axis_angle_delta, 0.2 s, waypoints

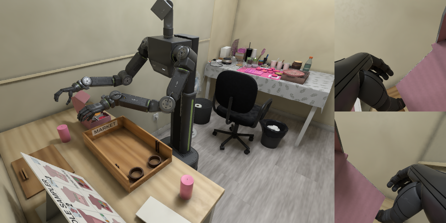R 731 -199 152, 58 34 -74, 79 -1 61, 46, tips 13 10 104, 17 69 105, 4 69 105, -10 70 102, -23 71 92. L 676 85 154, 66 -11 -74, -74 -29 -61, 46, tips 13 -10 104, 17 -69 105, 4 -69 105, -10 -69 102, -23 -71 92. Base. Camera 812 999 682, -52 -69 -51, -80 60 1

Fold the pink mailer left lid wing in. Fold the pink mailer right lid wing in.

right position: 0.0 0.0 0.0; thumb: 0.0 0.0 0.0; index: 0.0 0.0 0.0; middle: 0.0 0.0 0.0; ring: 0.0 0.0 0.0; little: 0.0 0.0 0.0
left position: 0.0 -0.1 -0.1; rotation: 0.34 -0.79 0.51 0.1; gripper: 4.7; thumb: 0.0 0.1 0.0; index: 0.0 0.0 0.0; middle: 0.0 -0.1 0.0; ring: 0.0 0.0 0.0; little: 0.0 0.0 0.0
base: 0.0 0.0 0.0
